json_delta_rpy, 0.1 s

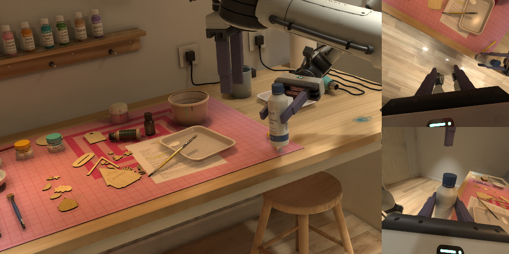R 395 -282 145, 36 89 -26, 93 -38 0, 51. L 453 -94 301, 0 0 -100, -16 -99 0, 56. Camera 175 971 678, 31 -86 -40, -95 -30 -9

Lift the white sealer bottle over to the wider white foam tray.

{"right": {"position": {"x": 8.3, "y": 19.6, "z": 0.3}, "rotation": {"roll": 0.0, "pitch": 0.2, "yaw": 1.4}, "grip": 0.35}, "left": {"position": {"x": 0.9, "y": -7.3, "z": -6.8}, "rotation": {"roll": -0.2, "pitch": 0.0, "yaw": -1.4}}}
